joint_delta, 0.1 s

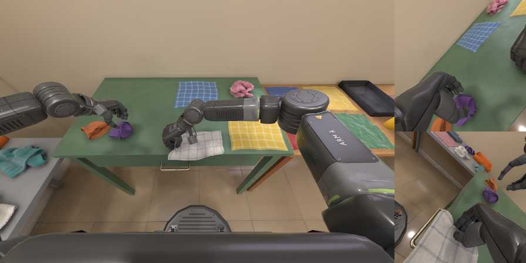R joints 82 12 -103 87 97 -42 -27, 398 105 876, 1 -3 -100, -8 100 -3, 4, tips 15 36 125, 21 56 126, 4 55 126, -12 50 122, -28 53 110. L joints 109 76 -117 116 71 -46 32, 452 322 983, 0 0 -100, -96 28 0, 35, tips 15 -22 124, 21 -72 125, 4 -72 125, -13 -73 122, -27 -75 109. Torso joints 331. Base. Head 0 52. Camera 74 3 1415, 60 0 -80, 0 -100 0

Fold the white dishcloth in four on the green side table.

R498505499500500498495496t500506500i500494500m500493499r500497499l501496500 L500500500500500500500501t500501500i500499500m500500500r500500500l500499501 B500500500
